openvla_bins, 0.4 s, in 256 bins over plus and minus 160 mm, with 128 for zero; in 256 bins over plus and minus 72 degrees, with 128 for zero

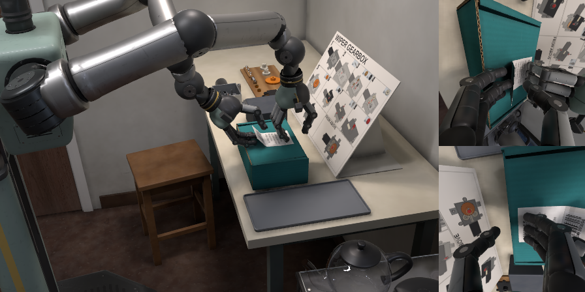R 209 -43 1372, 13 84 53, -98 18 -5, 41, tips 0 -30 145, 23 28 146, 0 29 147, -23 29 147. L 98 -37 1362, 75 51 42, 65 -69 -31, 17, tips 0 29 146, 23 -18 146, 0 -6 146, -23 -18 147. Base. Camera 1579, -6 -86 -51

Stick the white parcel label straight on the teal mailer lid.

128 128 128 128 128 128 92 128 128 128 128 128 128 128 128 128 128 128 128 124 128 127 128 128 128 4 128 128 128 128 128 128 128 125 129 128 127 128 128 128 128
